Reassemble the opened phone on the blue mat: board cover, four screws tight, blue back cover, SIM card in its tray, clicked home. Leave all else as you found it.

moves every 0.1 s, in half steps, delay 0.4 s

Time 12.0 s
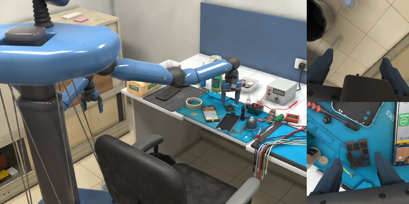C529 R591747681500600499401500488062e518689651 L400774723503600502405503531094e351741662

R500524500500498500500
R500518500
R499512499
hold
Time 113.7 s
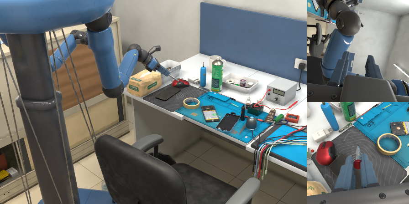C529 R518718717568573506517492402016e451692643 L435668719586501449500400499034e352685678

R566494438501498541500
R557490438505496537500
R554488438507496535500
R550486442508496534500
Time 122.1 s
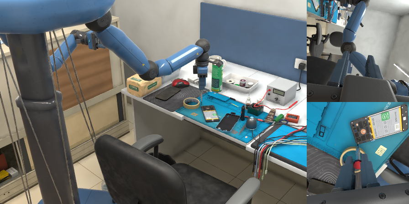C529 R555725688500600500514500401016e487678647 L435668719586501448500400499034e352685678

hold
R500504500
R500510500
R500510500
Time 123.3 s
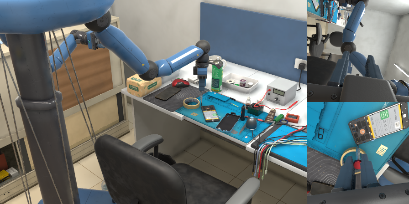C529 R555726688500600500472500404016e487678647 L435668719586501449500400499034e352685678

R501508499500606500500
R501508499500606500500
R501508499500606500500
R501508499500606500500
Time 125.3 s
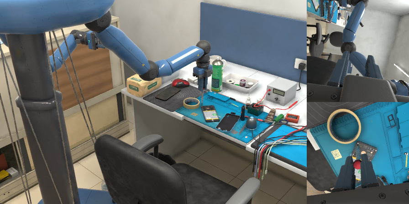C529 R555727687500600500591500542016e487678647 L435668719586501449500400499034e352685678

R500506500501600501500
R499498501500564500500
R500490500500516500500
R500490500500460500500
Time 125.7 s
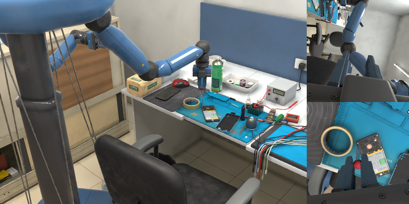C529 R555727687500600500594500465016e487678647 L435668719586501448500400499034e352685678

R501494499500416500500
R500498497500398500500
R501498499500396500500
R500498500500396500500
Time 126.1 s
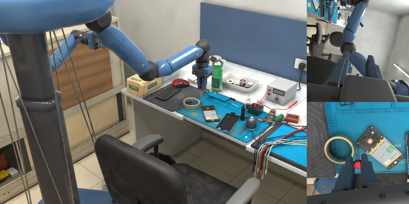C529 R555725687500600500588500452016e487678647 L435668719586501449500400499034e352685678

R501500501500396500500
R501500501500396500500
R501498501500396500500
R500498500500394500500
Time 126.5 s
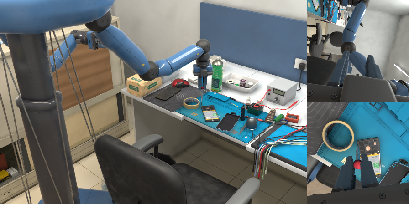C529 R555725687500600500596500528016e487678647 L435668719586501449500400499034e352685678

R500500500500394500500
R501500501500396500500
R501498501500396500500
R501498501500394500500
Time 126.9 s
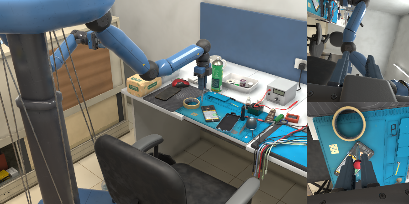C529 R555725687500600500547500588016e487678647 L435668719586501448500400499034e352685678

R500500500500396500500
R500500500500396500500
R499500501500394500500
R499498501500396500500
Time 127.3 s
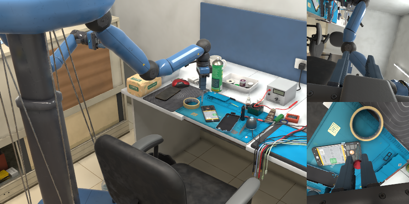C529 R556725687500600500470500595016e487678647 L435668719586501449500400499034e352685678

R499498501500396500500
R499498501500394500500
R499500501500396500500
R499500501500396500500
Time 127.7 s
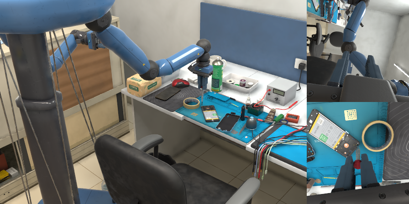C529 R555725687500600500411500545016e487678647 L435668719586501449500400499034e352685678

R499500499500396500500
R497498497501394499500
R497498497501394499500
R499500499500396500500
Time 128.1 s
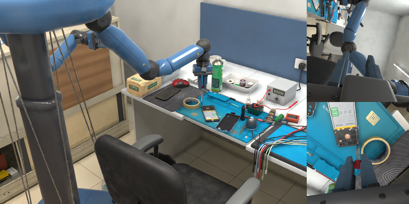C529 R555725688500600500405500468016e487677647 L435668719586501448500400499034e352685678

R497500497500396500500
R499500499500396500500
R499500499500402500500
R500498500500438500500
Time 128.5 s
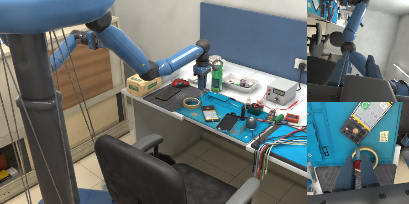C529 R555725687500600500457500410016e487678647 L435668719586501448500400499034e352685678

hold
hold
hold
R499506499
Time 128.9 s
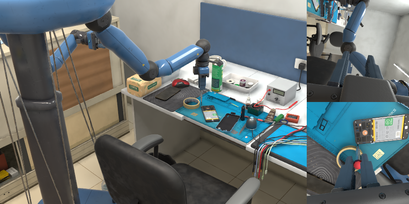C529 R555725687500600500522500402016e487678647 L435668719586501448500400499034e352685678

R499512499
R500512500
R501508499500506500500
R500508500500544500500
R500508503499584499500
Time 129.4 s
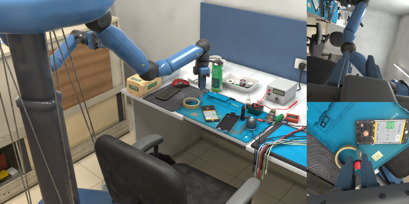C529 R554726687500600500523500403016e487678647 L435668719586501448500400499034e352685678

R500508503499602499500
R501508501500606500500
R501508501500606500500
R501508499500606500500
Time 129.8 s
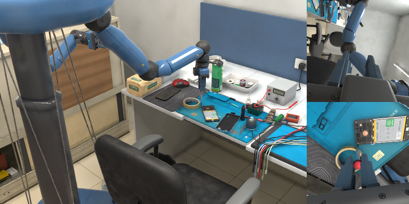C529 R555727687500600500500500400016e487678647 L435668719586501449500400499034e352685678

R501508499500606500500
R501508499500606500500
R501508499500606500500
R501508499500606500500
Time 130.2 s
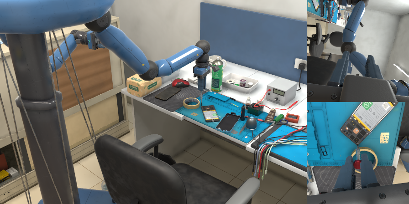C529 R555727688500600500429500430016e487678647 L435668719586501448500400499034e352685678

R501508496501606501500
R501508496501606501500
R501508499499606501500
R500508497499606501500
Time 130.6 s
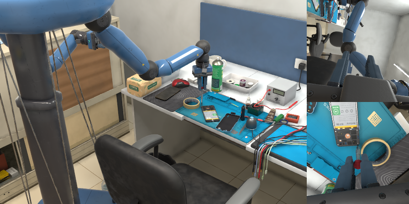C529 R555727688501600500400501501016e487678647 L435668719586501449500400499034e352685678

R500508497499606501500
R497508497500608500500
R497508497500608500500
R499508496501606501500
